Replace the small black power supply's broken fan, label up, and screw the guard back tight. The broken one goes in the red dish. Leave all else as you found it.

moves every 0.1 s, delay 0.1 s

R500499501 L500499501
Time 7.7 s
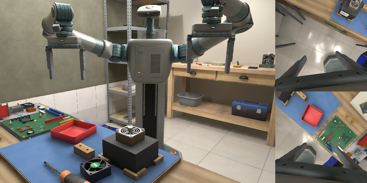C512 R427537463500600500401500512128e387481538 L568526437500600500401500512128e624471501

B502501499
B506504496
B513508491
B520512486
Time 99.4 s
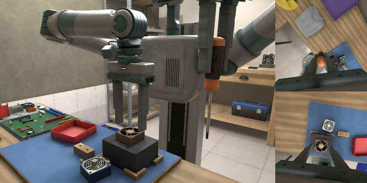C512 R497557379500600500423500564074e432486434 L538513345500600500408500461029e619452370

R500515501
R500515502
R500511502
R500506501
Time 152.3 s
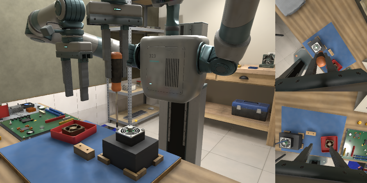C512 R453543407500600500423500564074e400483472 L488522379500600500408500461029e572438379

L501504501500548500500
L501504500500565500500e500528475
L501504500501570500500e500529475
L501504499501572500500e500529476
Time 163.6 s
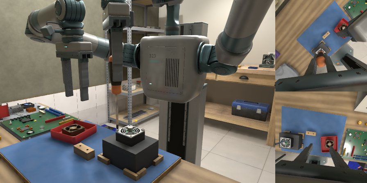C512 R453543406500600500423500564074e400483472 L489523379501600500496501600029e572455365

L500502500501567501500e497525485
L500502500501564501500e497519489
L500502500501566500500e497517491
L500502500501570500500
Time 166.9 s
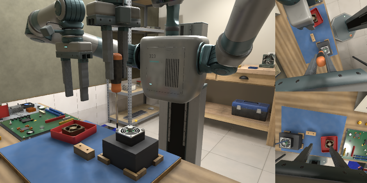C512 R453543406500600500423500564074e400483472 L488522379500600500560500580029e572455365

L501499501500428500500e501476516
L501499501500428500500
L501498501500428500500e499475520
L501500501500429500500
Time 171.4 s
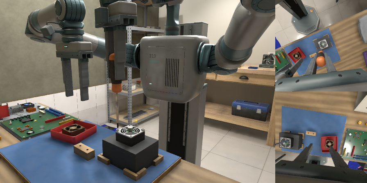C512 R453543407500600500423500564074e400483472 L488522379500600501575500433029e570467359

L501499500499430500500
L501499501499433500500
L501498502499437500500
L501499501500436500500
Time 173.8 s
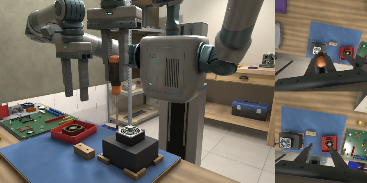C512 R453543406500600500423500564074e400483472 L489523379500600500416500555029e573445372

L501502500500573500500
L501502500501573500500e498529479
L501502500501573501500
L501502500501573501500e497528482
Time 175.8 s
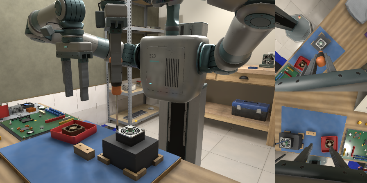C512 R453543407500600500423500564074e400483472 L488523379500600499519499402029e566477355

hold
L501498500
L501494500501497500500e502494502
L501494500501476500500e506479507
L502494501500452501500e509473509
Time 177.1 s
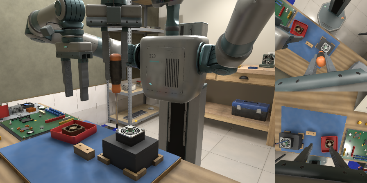C512 R453543407500600500423500564074e400483472 L488522379500600501597500526029e572460362

L501499501500431500500e501482511
L501498501500429500500
L501498501500428500500e500477516
L501499501500428500500
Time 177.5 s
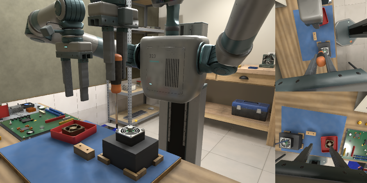C512 R453543406500600500423500564074e400483472 L488522379500600500543500590029e573452367

L501499501500428500500e498475519
L501499501500429500500
L501499501500429500500e496475522
L501501501500428500500
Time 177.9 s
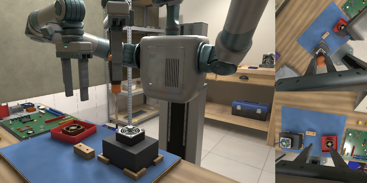C512 R453543406500600500423500564074e400483472 L488522379500600500456500590029e573443374

L501502501500428500500e493476526
L501503501500429500500
L500502501500429500500e489476529
L500502501500429500500
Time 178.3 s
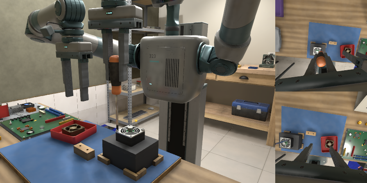C512 R453543407500600500423500564074e400483472 L489523379500600501402500522029e571434384

L500503501499444500500
L500503501499468500500
L501502500500488500500
L501502500
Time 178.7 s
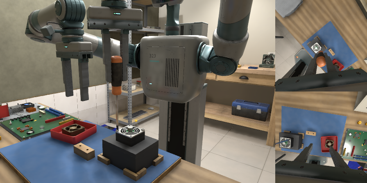C512 R453543407500600500423500564074e400483472 L488523379500600500408500461029e569429391

hold
hold
L501502501500515500500e502514482
L501502502500535500500e509535456
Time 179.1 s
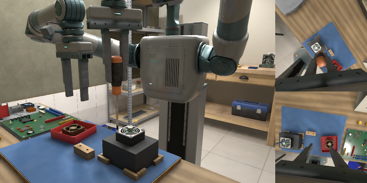C512 R453543407500600500423500564074e400483472 L488523379500600500408500461029e569430389

L501502501500552500500e511547446
L502502499502560501500
L502502498502562501500
L501502500501562501500e502529474
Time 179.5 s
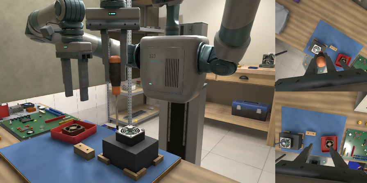C512 R453543406500600500423500564074e400483472 L488523379501600500402501521029e572444374

L501502500500558501500
L500502500500551500500
L500502500501545500500e499519486
L500502500501542501500
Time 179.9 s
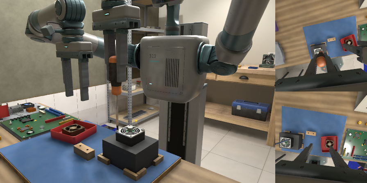C512 R453543407500600500423500564074e400483472 L488523379501600500437501578029e572450368

L501502501501541501500
L501502501501541501500
L500502501501542501500e499517489
L500502500501543501500
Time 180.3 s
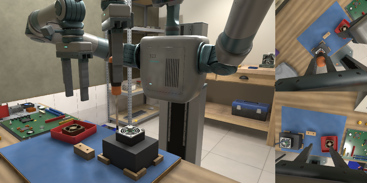C512 R453543407500600500423500564074e400483472 L489523379501600499482501598029e572455365

L500502501501543501500
L500502501501543501500
L500502501501537501500e498516491
L501499501500496500500
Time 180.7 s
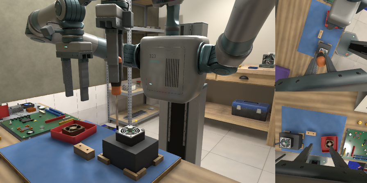C512 R453543407500600500423500564074e400483472 L488523379501600499531500595029e571460362

hold
hold
hold
hold
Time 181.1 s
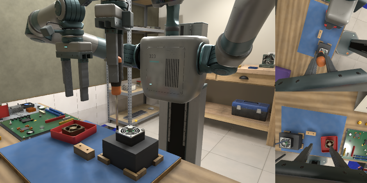C512 R453543407500600500423500564074e400483472 L488523379501600499522501597029e571459363

R502498497500505497478 L501499500500504500500
R504496494500510494500 L501499501500508500500
R505495491501515491500 L501497501500508500500
R506494489501517490500 L500494501
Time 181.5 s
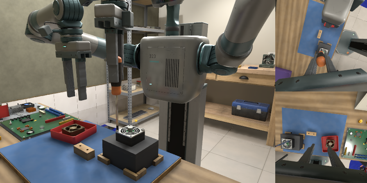C512 R454542405505600500428503570052e399484472 L488523379501600499528501596029e571459363

R507494488501519489500 L501490500
R507494487501519489500 L501487501
R507493487501519489500 L499483501500502501500
R507493487501520489500 L498482502499506503500e501493504
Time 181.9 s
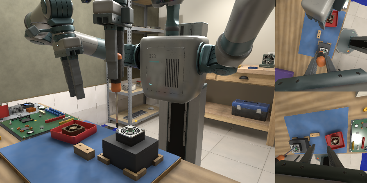C512 R456540400518598499448510585052e399486472 L488520379501600499530500595029e571458363

R507493486500520489500 L498486503498517508500
R507493486500520489500 L500492505496527513500
R507493486501519489500e497505503 L500497504496535516500
R507493485501519488500e497504504 L499500501496538517500
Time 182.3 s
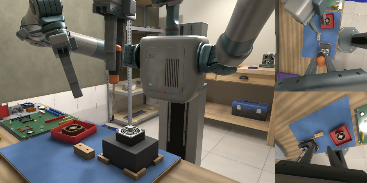C512 R458538395531595494472515595052e398488473 L487516380490599497551508586029e578460361

R506493485501519489500e497505504 L497501498496538518500
R505492485500519489500 L496503497496538518500
R505492486500519489500 L494504495495538518500e528538482
R505492486501519488500 L493507492495538518500e525541483
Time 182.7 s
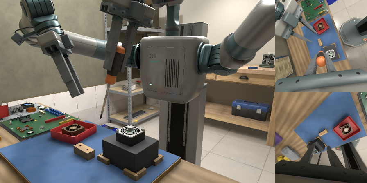C512 R460535389542590486498516599052e396490475 L486517379467595502581527552029e589472354

R505492486501520488500 L490511489495539518500e520545484
R505493485501520489500 L488515486495539518500e514549485
R505492485501519489500 L486519484495540517500
R505492485500519489500 L484522483494540517500
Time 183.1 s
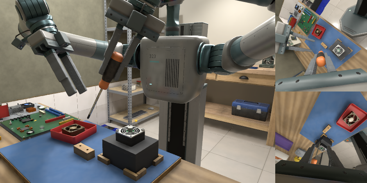C512 R462533384549584476524513596052e395491477 L482521375452586517588547507029e595488349

R504492485500519488500 L480525482494540518500
R504492485500519488500 L478525482494538517500e481546493
R503492485501520488500 L481520486496531514500
R503492486501519489500 L486514490497523510500
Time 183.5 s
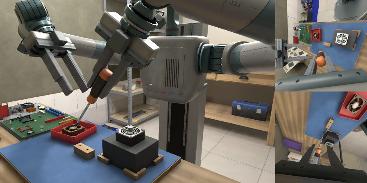C512 R463530378554576464548507587052e394493480 L475530368448577537569563464029e590505346

R503493489500515491500 L492506496498513506500
R503494493500511494500 L497502499
R502496496500506497500 L500499501499501501500
R501498499
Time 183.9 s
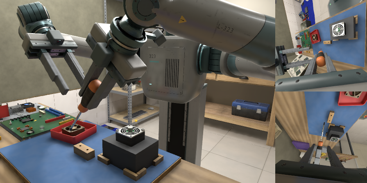C512 R464529374554571455564500577052e393493481 L472533366449574543558567453029e587508346

hold
hold
hold
R506506496
R512513492
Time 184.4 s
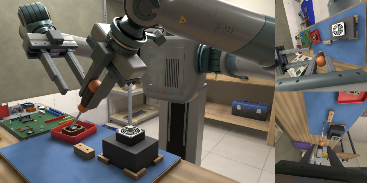C512 R464528373554571455564500577052e393493481 L472533366449575543558567453029e587508346

R515518489
R515517489
R514516490500499500500e506506484
R513514491e506505485
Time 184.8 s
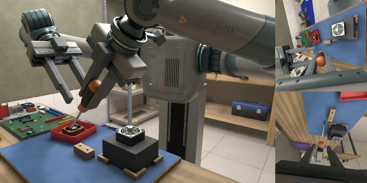C512 R469535369554571455564500577052e395495475 L472533366449575543558567453029e587508346

R509510494
hold
hold
hold
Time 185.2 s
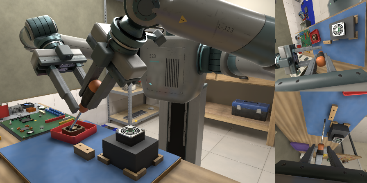C512 R472538367555571455563500577052e396496473 L472533366449575543558567453029e587508346

hold
hold
R500499501500500500460
R500499501500500500460
R500499501500500500460
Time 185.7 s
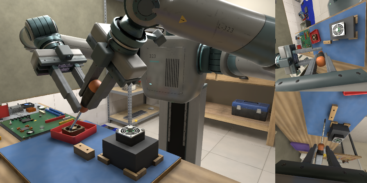C512 R471538367555571455564500577027e396496473 L472533366449575543558567453029e587508346

hold
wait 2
L500499500500500501531
hold
hold
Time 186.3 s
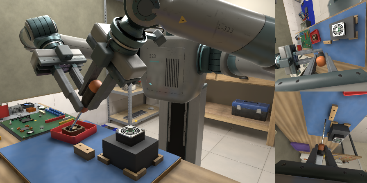C512 R471538367555571456564500577027e396496473 L472533366449574543557567453060e587509346

hold
L505492498
L513481491
L522467483
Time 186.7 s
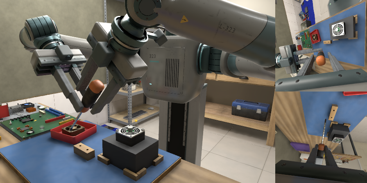C512 R471538367555571456563499577027e396496473 L474531364449574543557567453060e588508346

L530458477e512479501
R500503499502501502500 L533452474e515474503
R497510496505501507500 L534449473e511475503
R494518492509500511500 L531455476e507479503
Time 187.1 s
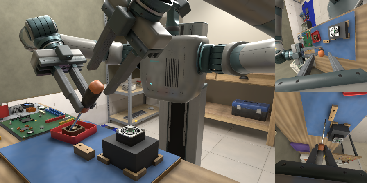C512 R471540366552573457564499577027e397495471 L485515355448574543557567453060e594500347

R491524490513500515500 L524465482
R490528489515500518500 L515479489
R489529488515501519500 L507489495
R488528488515501519500
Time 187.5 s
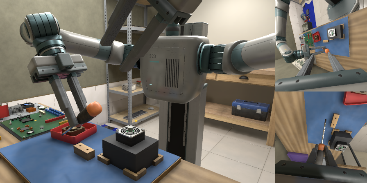C512 R468550362536589471564499577027e407489459 L491505349448574543557567453060e596495348

R488528489515501519500
R488527490515500519500
R489526491514500519500
R490527492513500517500
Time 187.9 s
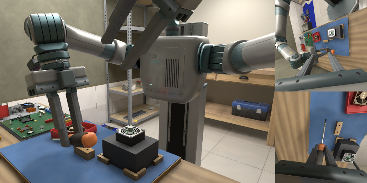C512 R463560358514598489564499576027e421486444 L491505349449574543557567453060e596495348

R491529493510500514500
R494534495507500509500
R496539497503500505500e514520484
R498536500
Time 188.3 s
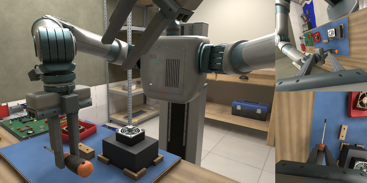C512 R461572355501600500565499576027e430491434 L492505349449574543557567453060e596495348

R499526501
R500515501
R500508501
R500504501
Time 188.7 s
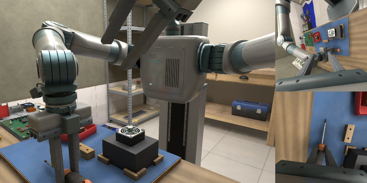C512 R461580355500600500565500576027e430494433 L491505349449574543557567453060e596495348

hold
R500499502 L500499502
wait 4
R500499503 L499498503
hold
hold
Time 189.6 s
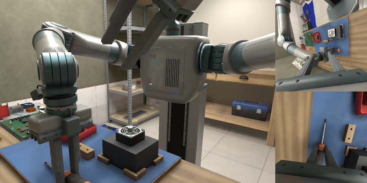C512 R461581355501600499565500576027e430494434 L491505350449574543557567453060e596495348

hold
hold
R499499502500500500515
hold
hold
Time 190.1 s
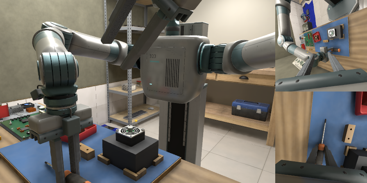C512 R461581355501600500565500576042e430495434 L491505350449574543557567453060e596495348

R500499501
R500492501
R501479501
R500465501
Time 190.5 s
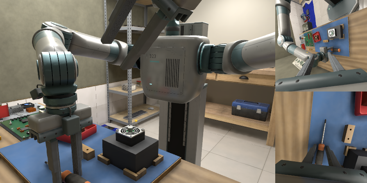C512 R461578355501600500565500576042e430493434 L491505350449574543557567453060e596495348

R500454501
R499448502
R500446502
R500452502
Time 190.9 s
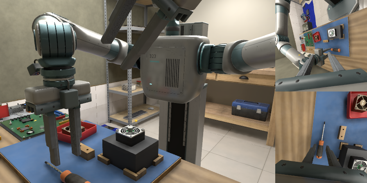C512 R460561355500600499565500576042e431484436 L491505350449574543557567453060e596495348

R500463501
R500477501
R500488501
hold
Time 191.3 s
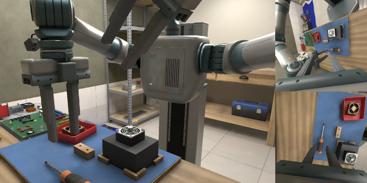C512 R461551355501600500565500576042e433480437 L491505350449574543557567453060e596495348

hold
hold
hold
hold
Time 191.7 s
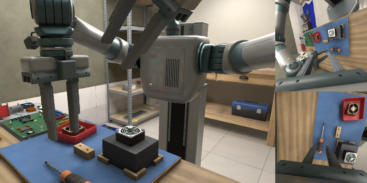C512 R461551355501600500565500576042e433480437 L491505350449574543557567453060e596495348

hold
hold
hold
hold
